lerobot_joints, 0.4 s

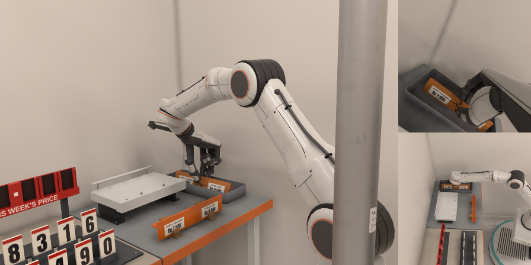R joints -1 37 73 -66 76 71, 769 -128 60, 2 -7 -100, 29 -95 7, 20, tips 21 46 176, 34 88 178, 9 87 178, -14 57 93, -30 56 85. Torso joints 370. Camera -350 569 474, 83 -52 -19, -53 -84 -4
{"j1.pos": -0.8, "j2.pos": 37.3, "j3.pos": 73.0, "j4.pos": -65.6, "j5.pos": 76.0, "j6.pos": 70.5, "grip.pos": 15, "thumb_x.pos": 21.4, "thumb_y.pos": 46.0, "thumb_z.pos": 176.5, "index_x.pos": 33.9, "index_y.pos": 87.6, "index_z.pos": 178.1, "middle_x.pos": 9.1, "middle_y.pos": 87.4, "middle_z.pos": 177.8, "ring_x.pos": -14.0, "ring_y.pos": 57.1, "ring_z.pos": 93.4, "little_x.pos": -30.2, "little_y.pos": 55.5, "little_z.pos": 84.6, "t1.pos": 369.5}

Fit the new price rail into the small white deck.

{"j1.pos": -0.3, "j2.pos": 32.5, "j3.pos": 72.2, "j4.pos": -64.4, "j5.pos": 78.0, "j6.pos": 63.1, "grip.pos": 16, "thumb_x.pos": 21.4, "thumb_y.pos": 44.6, "thumb_z.pos": 176.5, "index_x.pos": 33.9, "index_y.pos": 87.7, "index_z.pos": 178.1, "middle_x.pos": 9.1, "middle_y.pos": 87.7, "middle_z.pos": 177.8, "ring_x.pos": -14.1, "ring_y.pos": 56.7, "ring_z.pos": 93.9, "little_x.pos": -29.9, "little_y.pos": 55.2, "little_z.pos": 84.8, "t1.pos": 369.5}
